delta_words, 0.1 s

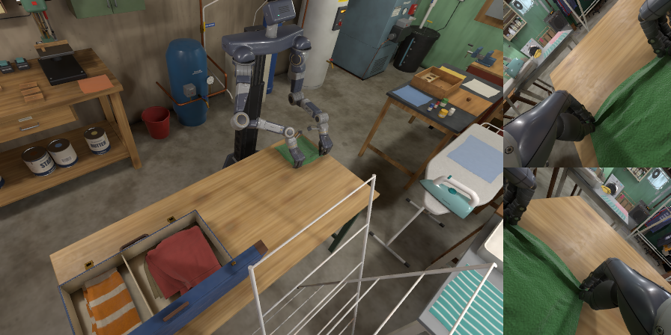R 395 1217 1172, 0 100 0, 70 -1 -72, 0, tips 16 39 125, 22 52 126, 2 48 125, -12 47 122, -27 49 110. L 572 1217 1292, 0 100 0, -41 0 91, 0, tips 15 -39 125, 22 -52 126, 2 -49 125, -12 -47 122, -28 -49 109. Base. Camera 1235, 6 73 68, 100 -9 0

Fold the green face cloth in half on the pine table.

R left 3 up 10 away 4 tipaway 0t504541477i496474487m503490495r500500500l500500500 L left 1 up 10 away 4 tipnear 1t505458477i496524488m502510494r500500500l500500500 B500500500
